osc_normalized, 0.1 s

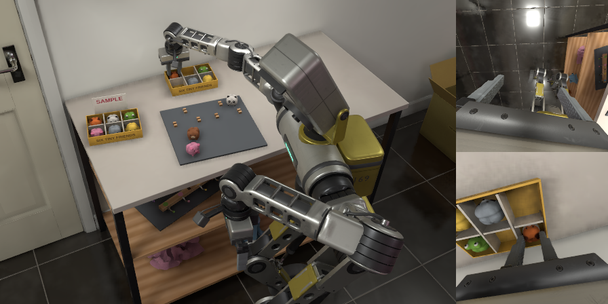R 340 -766 854, 3 -25 -97, 99 13 0, 30. L 317 250 1066, 0 0 -100, 0 -100 0, 110. Base. Camera 488 926 2028, -16 -70 -69, -98 21 1

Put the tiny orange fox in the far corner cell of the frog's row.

[0.000, 0.000, 0.000, 0.000, 0.000, 0.000, 0.21, 0.000, 0.000, 0.000, 0.000, 0.000, 0.000, -1.00, 0.000, 0.000, 0.000]
